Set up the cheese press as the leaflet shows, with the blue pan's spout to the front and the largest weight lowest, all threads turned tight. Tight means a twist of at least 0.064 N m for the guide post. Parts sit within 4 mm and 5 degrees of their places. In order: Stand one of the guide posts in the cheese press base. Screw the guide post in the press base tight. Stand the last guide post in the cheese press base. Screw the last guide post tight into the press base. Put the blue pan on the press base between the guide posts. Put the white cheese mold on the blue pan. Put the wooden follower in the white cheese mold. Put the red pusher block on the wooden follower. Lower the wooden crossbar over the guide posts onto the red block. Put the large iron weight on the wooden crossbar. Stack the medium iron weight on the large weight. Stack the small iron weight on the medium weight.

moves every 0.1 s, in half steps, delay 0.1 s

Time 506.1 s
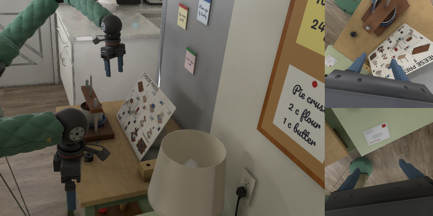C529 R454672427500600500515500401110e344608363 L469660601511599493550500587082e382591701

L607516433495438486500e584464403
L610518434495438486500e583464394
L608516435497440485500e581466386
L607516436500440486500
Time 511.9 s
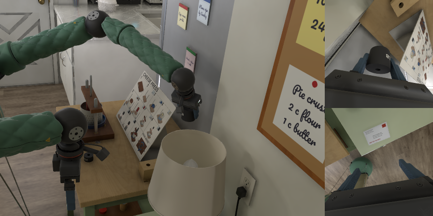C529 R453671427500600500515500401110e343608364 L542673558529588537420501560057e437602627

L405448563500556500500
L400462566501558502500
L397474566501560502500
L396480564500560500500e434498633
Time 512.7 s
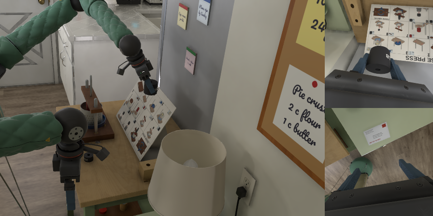C529 R453671427500600500515500401110e343608363 L501662584547588503493500600057e404596687

L390484566500560500500e412550616
L387482566500562500500e407558612
L390482566500562500500e406564604
L388482567500562500500e402570597
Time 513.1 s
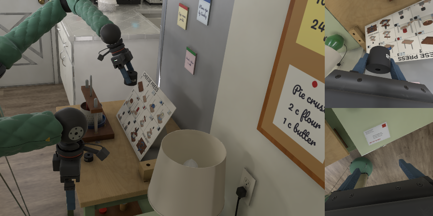C529 R453671427500600500515500401110e344608363 L478659597544588483537500593057e383607712

L388484567500560500500e402574587
L388484567500560500500e402576577
L387486568498562501500e401578568
L387492568498562501500e402576558
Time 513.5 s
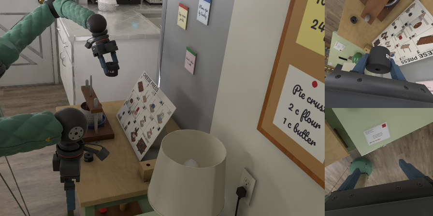C529 R453671427500600500515500401110e344608363 L455657611532588466573500568057e360623729

L393500564500558500500e409570548
L408512556500550500500e423564536
L429524544500538500500e441550524
L459532526500522500500
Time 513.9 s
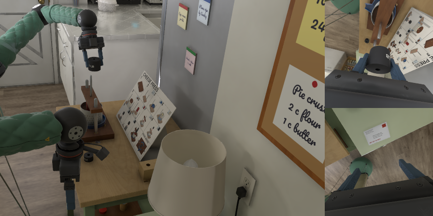C529 R453671427500600500515500401110e344609363 L436660622519588457592499539057e342636737

L484530509
L496518501499502503500
L497502499
hold
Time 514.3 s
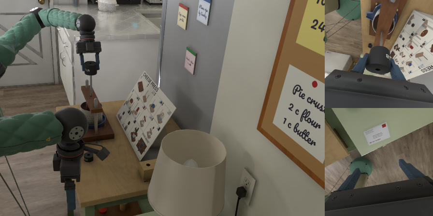C529 R454671427500600500515500401110e344608363 L434665624516589457594500535057e340639738

L496492501499500498500
L497494502
L498502501
L498512501
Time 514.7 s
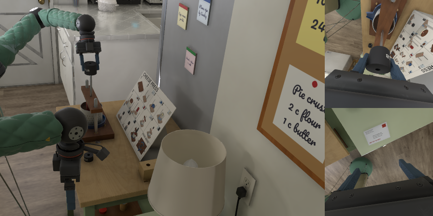C529 R453671427500600500515500401110e344608363 L434666623517588456594500535057e340639738

L498516501
L497516502
L496520501
L496526501
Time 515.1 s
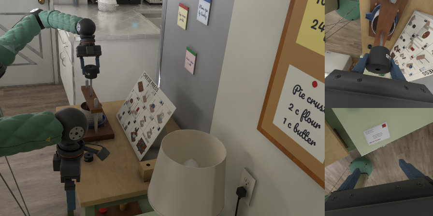C529 R454671427500600500515500401110e344608363 L434671623516588456594500535057e340641738

L497540502
L497554502e501516502
L497562502e499516503
L497564502e501516502
